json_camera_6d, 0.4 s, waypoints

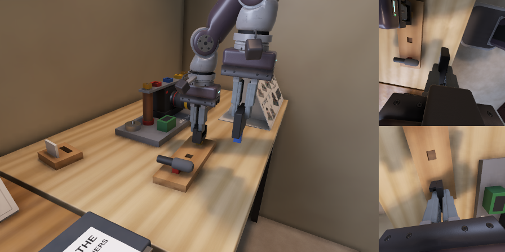R 24 3 655, -5 91 40, -93 -19 32, 10. L 110 -32 497, -5 92 40, 93 19 -33, 15. Base. Camera 331, 5 -92 -40
{"right": {"position": [0.024, 0.003, 0.655], "rotation": [-0.372, 0.356, -0.857, -0.927, -0.194, 0.322], "gripper": 0.010}, "left": {"position": [0.110, -0.032, 0.497], "rotation": [0.376, -0.353, 0.857, 0.925, 0.192, -0.327], "gripper": 0.015}, "base": [0.000, 0.000, 0.000]}

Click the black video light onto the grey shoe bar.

{"right": {"position": [0.036, -0.050, 0.654], "rotation": [-0.377, 0.359, -0.854, -0.925, -0.197, 0.326], "gripper": 0.000}, "left": {"position": [0.110, -0.033, 0.497], "rotation": [0.376, -0.359, 0.854, 0.926, 0.187, -0.329], "gripper": 0.000}, "base": [0.000, 0.000, 0.000]}
